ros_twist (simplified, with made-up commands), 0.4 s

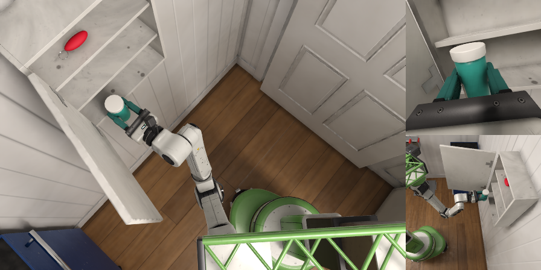R 636 -452 1351, 76 -64 0, -64 -76 0, 51. Camera 393 -108 2309, -1 -25 -97, -100 6 0

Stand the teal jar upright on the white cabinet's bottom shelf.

twist: {linear: {x: 0.132, y: -0.115, z: -0.033}, angular: {x: 0.00, y: 0.00, z: 0.00}}
gripper: {position: 0.044}
